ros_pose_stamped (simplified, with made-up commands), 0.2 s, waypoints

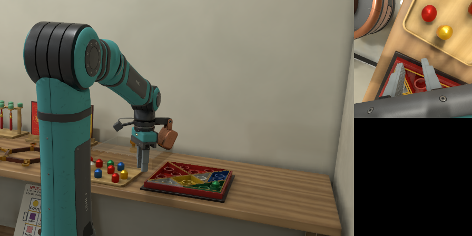R 500 157 67, 0 -1 -100, 53 85 -1, 31. Camera -536 -620 468, 83 53 -18, 54 -84 7
pose: {position: {x: 0.5000, y: 0.1569, z: 0.0667}, orientation: {x: 0.275, y: 0.961, z: -0.005, w: 0.002}}
gripper: {position: 0.0312}

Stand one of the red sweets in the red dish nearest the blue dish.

pose: {position: {x: 0.4693, y: 0.2179, z: 0.0591}, orientation: {x: 0.275, y: 0.961, z: -0.001, w: 0.000}}
